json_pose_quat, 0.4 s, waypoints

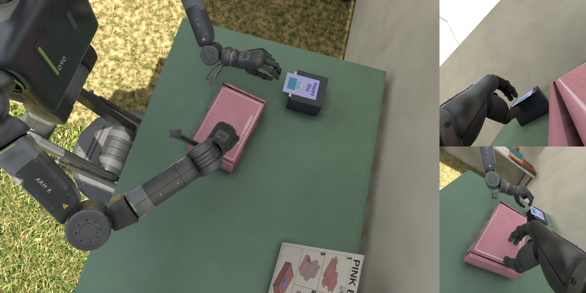R 461 -22 129, -6 7 -100, 26 96 5, 34, tips 15 22 124, 24 71 126, 6 71 125, -10 41 66, -22 39 59. L 568 274 88, 85 1 -53, -53 -1 -85, 20, tips 15 -29 124, 24 -65 125, 7 -64 125, -10 -40 66, -21 -39 60. Base. Camera 544 -383 1153, -7 32 -94, 96 29 3
{"right": {"position": [0.461, -0.022, 0.129], "rotation": [0.033, -0.131, -0.990, -0.029], "gripper": 0.034, "thumb": [0.015, 0.022, 0.124], "index": [0.024, 0.071, 0.126], "middle": [0.006, 0.071, 0.125], "ring": [-0.010, 0.041, 0.066], "little": [-0.022, 0.039, 0.059]}, "left": {"position": [0.568, 0.274, 0.088], "rotation": [0.344, -0.623, 0.614, -0.341], "gripper": 0.020, "thumb": [0.015, -0.029, 0.124], "index": [0.024, -0.065, 0.125], "middle": [0.007, -0.064, 0.125], "ring": [-0.010, -0.040, 0.066], "little": [-0.021, -0.039, 0.060]}, "base": [0.000, 0.000, 0.000]}

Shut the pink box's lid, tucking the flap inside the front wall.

{"right": {"position": [0.452, -0.013, 0.086], "rotation": [0.033, -0.131, -0.990, -0.028], "ring": [-0.010, 0.040, 0.065], "little": [-0.021, 0.039, 0.059]}, "left": {"thumb": [0.014, -0.030, 0.124], "middle": [0.006, -0.065, 0.125], "little": [-0.021, -0.039, 0.059]}}
